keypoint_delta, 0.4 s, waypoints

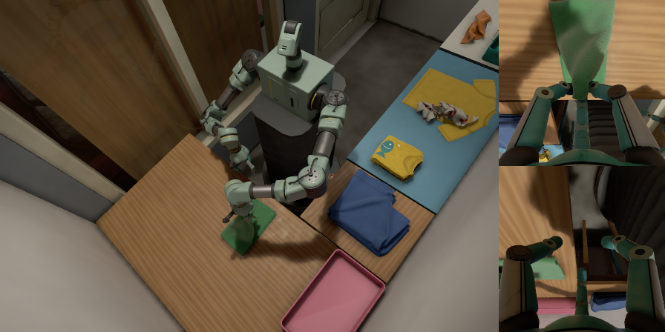R -231 1336 686, 17 97 -15, 95 -12 30, 67, tips 0 -42 147, 36 21 147, -36 21 147. L -222 1257 417, -2 100 -3, -97 -2 22, 4, tips 0 10 147, 5 -10 143, -7 -3 147. Base. Camera 2204, -14 88 45, 99 16 0

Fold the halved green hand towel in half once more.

R500504505504500491509496501t500500500i500500500m500500500 L511512510482500514532498503t500472481i478520479m533518469 B500500500
